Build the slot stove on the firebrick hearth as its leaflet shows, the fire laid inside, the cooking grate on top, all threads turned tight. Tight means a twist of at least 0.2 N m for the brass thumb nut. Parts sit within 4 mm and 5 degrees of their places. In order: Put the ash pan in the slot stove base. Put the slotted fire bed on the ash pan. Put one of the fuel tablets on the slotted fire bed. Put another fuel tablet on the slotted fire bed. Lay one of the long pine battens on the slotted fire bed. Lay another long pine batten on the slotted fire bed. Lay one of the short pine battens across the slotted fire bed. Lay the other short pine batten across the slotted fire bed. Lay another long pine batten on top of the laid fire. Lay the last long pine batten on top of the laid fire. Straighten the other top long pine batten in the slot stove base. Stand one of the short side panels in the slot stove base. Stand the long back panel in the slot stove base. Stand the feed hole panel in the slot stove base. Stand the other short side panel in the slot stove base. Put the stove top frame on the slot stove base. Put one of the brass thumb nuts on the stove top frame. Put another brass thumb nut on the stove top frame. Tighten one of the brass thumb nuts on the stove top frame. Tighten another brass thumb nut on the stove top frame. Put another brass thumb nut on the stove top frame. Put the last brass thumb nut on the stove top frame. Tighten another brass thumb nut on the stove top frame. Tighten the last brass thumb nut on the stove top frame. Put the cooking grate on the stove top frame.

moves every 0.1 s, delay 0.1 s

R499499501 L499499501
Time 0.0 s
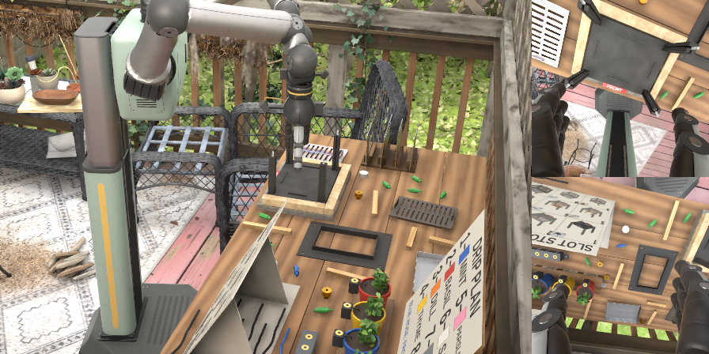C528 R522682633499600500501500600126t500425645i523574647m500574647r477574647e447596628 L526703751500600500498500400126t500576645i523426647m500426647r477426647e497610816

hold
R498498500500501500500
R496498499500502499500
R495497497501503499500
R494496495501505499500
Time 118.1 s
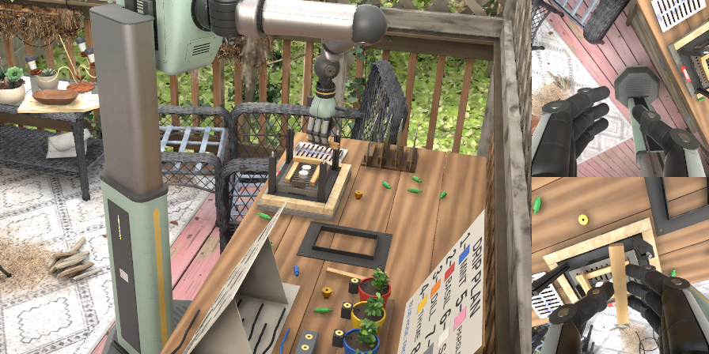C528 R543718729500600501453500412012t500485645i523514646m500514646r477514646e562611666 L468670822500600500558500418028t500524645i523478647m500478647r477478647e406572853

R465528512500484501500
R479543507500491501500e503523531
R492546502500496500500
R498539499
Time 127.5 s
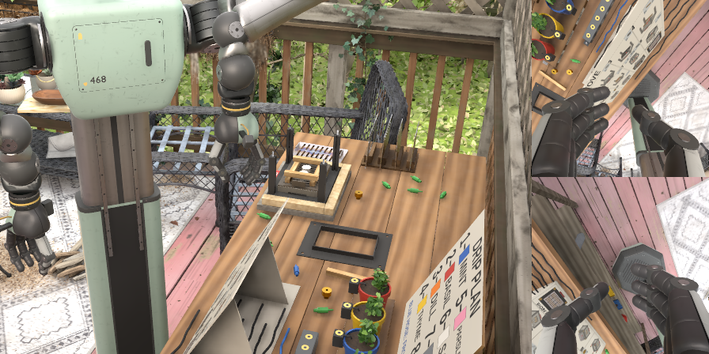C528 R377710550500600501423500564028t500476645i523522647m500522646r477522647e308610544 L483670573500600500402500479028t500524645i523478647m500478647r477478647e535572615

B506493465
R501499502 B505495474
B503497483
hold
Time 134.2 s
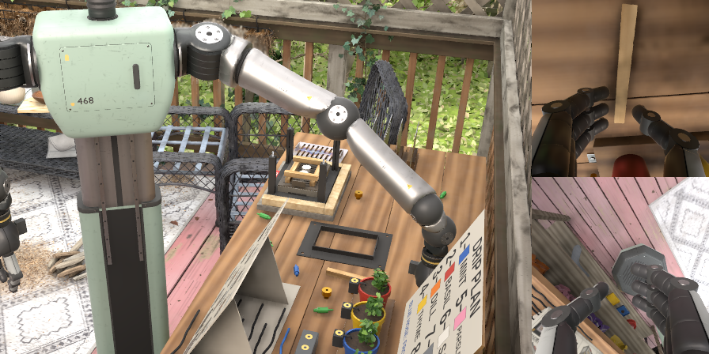C528 R365721550500600501430500572028t500476645i523522647m500522646r477522647e298622550 L601767584500600500458500409027t500523645i523479647m500479647r477479647e541654613

L498507500t500495500i500506500m500506500r500505500
Lt500495500i500505500m500504500r500505500
Lt500492498i500504499m500504499r500504499
L498499501500500500500t500483493i500509497m500509497r500509497
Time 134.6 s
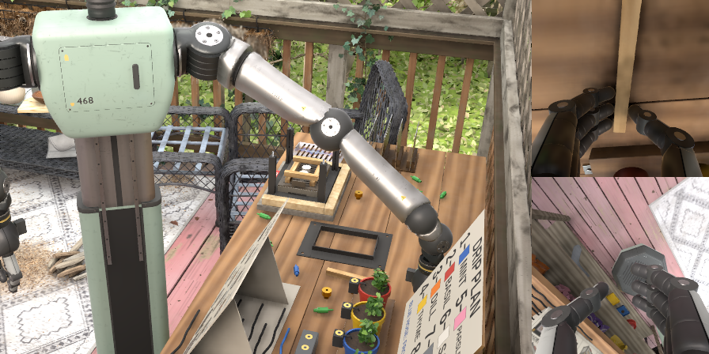C528 R365721550500600501430500572028t500476645i523522647m500522646r477522647e298622550 L600770584500600500458500409016t500518645i523484647m500485647r477484647e539657612

Lt500485494
Lt500488495
Lt500490496i500507498r500507498
Lr500506498
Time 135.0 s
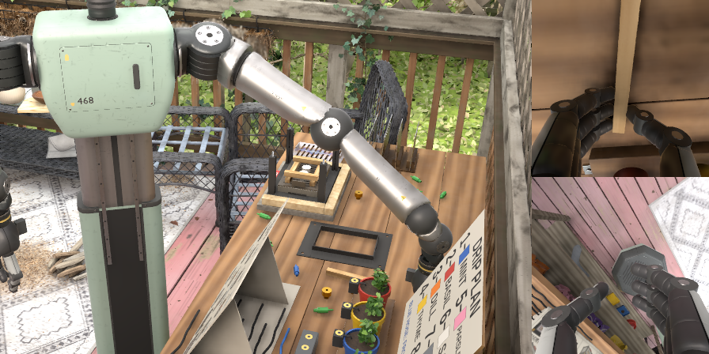C528 R365721550500600501430500572028t500476645i523522647m500522646r477522647e298622550 L600770583500600501458500409011t500515644i523486646m500486646r477486646e539657612

L499497501t500491497i500506498m500507498
L499486502r500505498
L499471502t500492497i500505498m500506498
L499457501
L498451501t500492497m500505498r500504499
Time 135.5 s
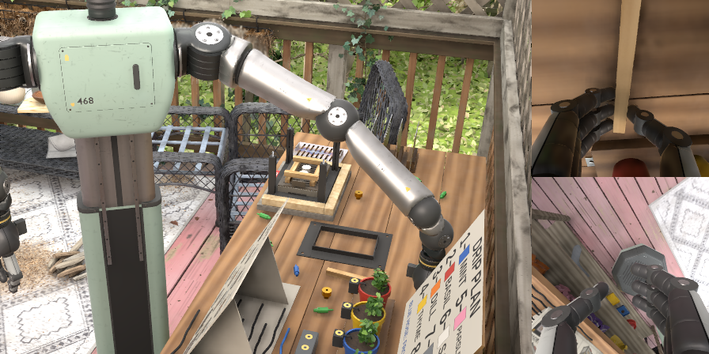C528 R365721550500600501430500572028t500476645i523522647m500522646r477522647e298622550 L601765583500600500458500409011t500515645i523486646m500486647r477486646e544650616

L499449502t500493497
L499448501i500504499
L498448501
L498449501
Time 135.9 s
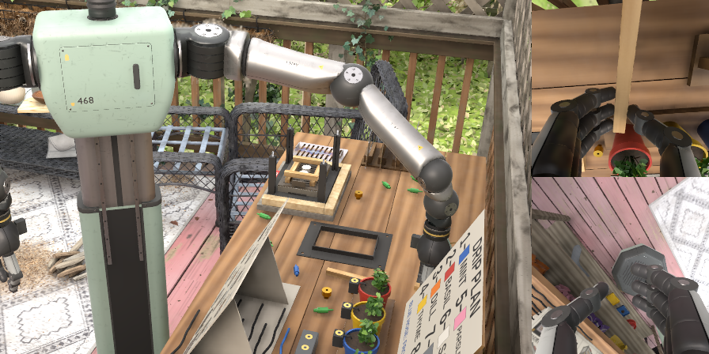C528 R365721550500600501430500572028t500476645i523522647m500522646r477522647e298622550 L601741583500600500458500409012t500516645i523486646m500486647r477486646e552630629

L499449501
L499451501
L499456501
L498462501
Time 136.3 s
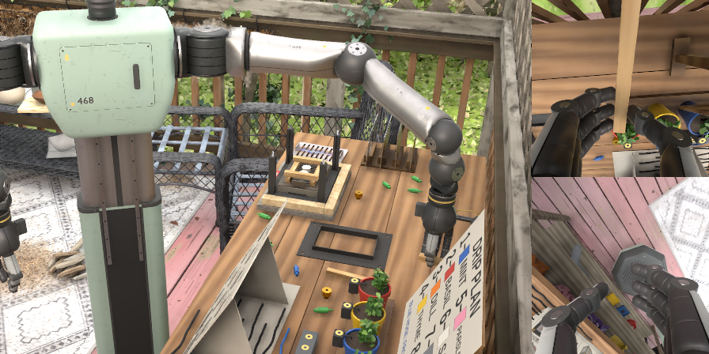C528 R365721550500600501430500572028t500476645i523522647m500522646r477522647e298622550 L601722584500600500458500409012t500516645i523486647m500486647r477486646e553624634

L498471501
L499479500
L499490501
hold
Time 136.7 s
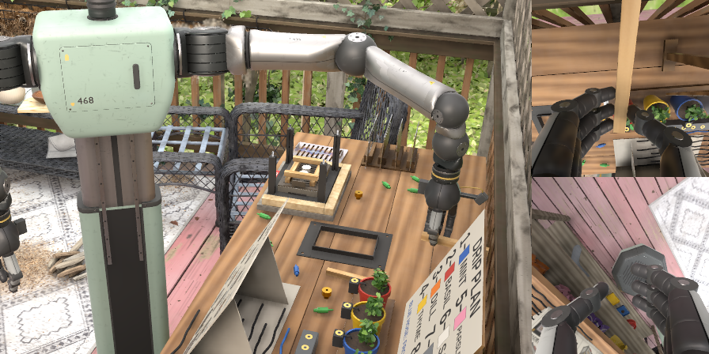C528 R365721550500600501430500572028t500476645i523522647m500522646r477522647e298622550 L601709584500600500458500409012t500516645i523486647m500486647r477486646e553620636

hold
hold
hold
R498497501 L498496501e500495498
R498490501e501490499 L498489501e500488498
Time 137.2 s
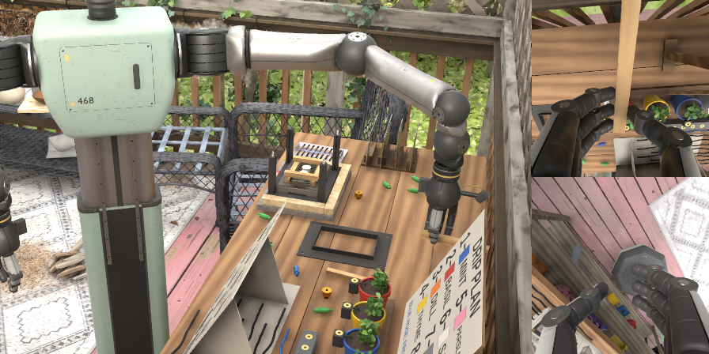C528 R365721550500600501430500572028t500476645i523522647m500522646r477522647e298621550 L600709584500600501458500409012t500516645i523486647m500486647r477486646e553619636

R499482501e501482499 L499481500e500481497
R499478501e501479499 L499477501e500479497
R499479501e501480499 L498477501e500480497
R499482501e501481499 L498481501e500481497
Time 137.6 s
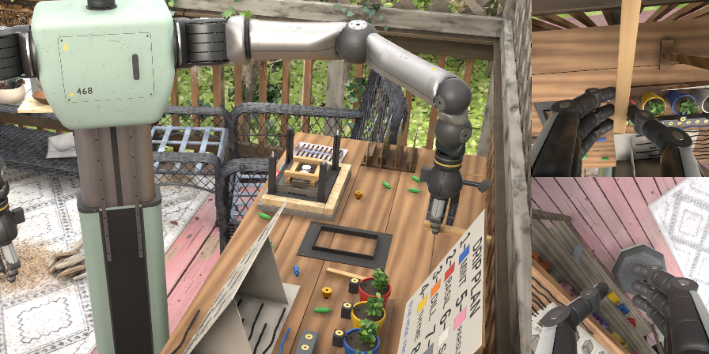C528 R365712550500600501430500572028t500476645i523522647m500522646r477522647e297613550 L600700584500600501458500409012t500516645i523486647m500486647r477486646e553610636

R499490501e501489499 L499489501e501488498
Re501498499
hold
hold
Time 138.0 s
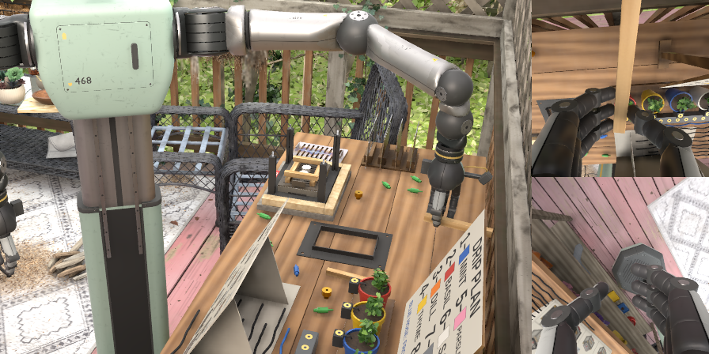C528 R365710550500600501430500572028t500476645i523522647m500522646r477522647e298610550 L601698584500600501458500409012t500516645i523486647m500486647r477486646e553607636

hold
L482497499500494499500
L464497497500488500500
L451497496500485500500
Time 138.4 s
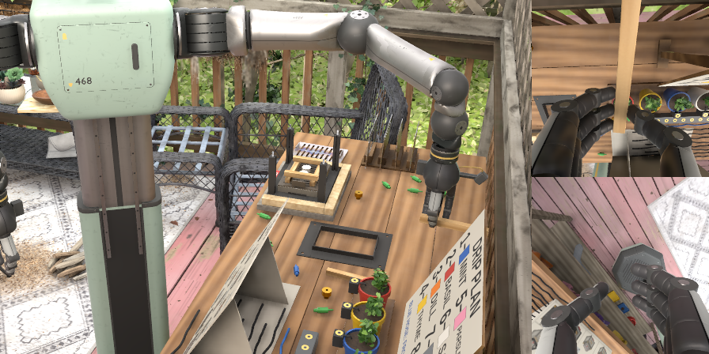C528 R365710550500600501430500572028t500476645i523522647m500522646r477522647e298610550 L596698583500600501463501407012t500516645i523486647m500486647r477486646e553607638

L445498495500483500500
L442498493500481500500
L442499493500481500500
L442499494500482501500
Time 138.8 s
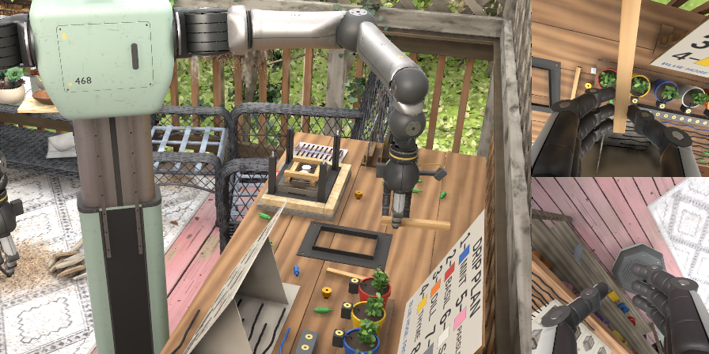C528 R365710550500600501430500572028t500476645i523522647m500522646r477522647e298610550 L570697579501600500492500400012t500516645i523486647m500486647r477486646e554609648

L441499494500481501500
L443498494501481501500
L442498493501481501500e500495485
L443498493500481500500e499493480
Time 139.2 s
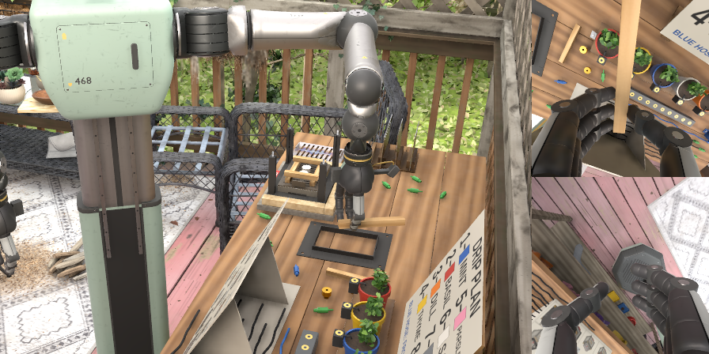C528 R365710550500600501430500572028t500476645i523522647m500522646r477522647e298610550 L548697577501600501516501401012t500516645i523486647m500486647r477486646e554609647

L443498493500481500500
L447499494500483501500
L454499495500485501500e496490472
L465499497500488501500e495489475
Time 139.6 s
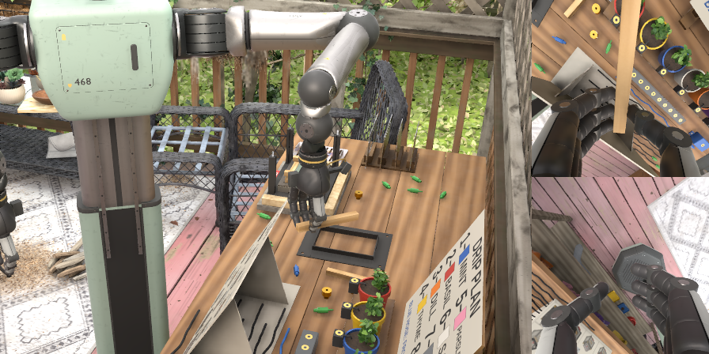C528 R365710550500600501430500572028t500476645i523522647m500522646r477522647e298611550 L525697574501600501542500409012t500516645i523486647m500486647r477486646e553607638

L477499498500492501500
L488499501
L496499501500499500500
hold
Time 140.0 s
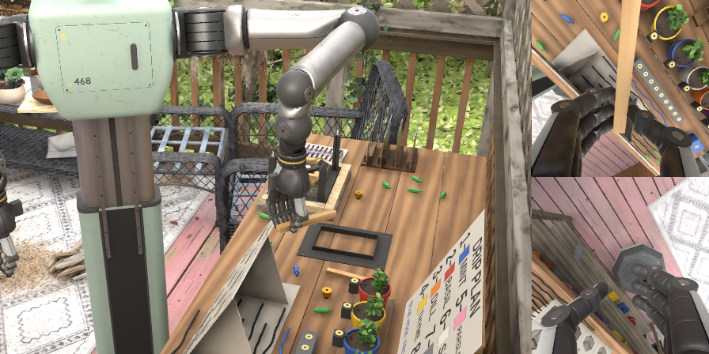C528 R365710550500600501430500572028t500476645i523522647m500522646r477522647e298610550 L516696573501600501551500414012t500516645i523486647m500486647r477486646e552604631

L500499501
hold
hold
hold
L500500500
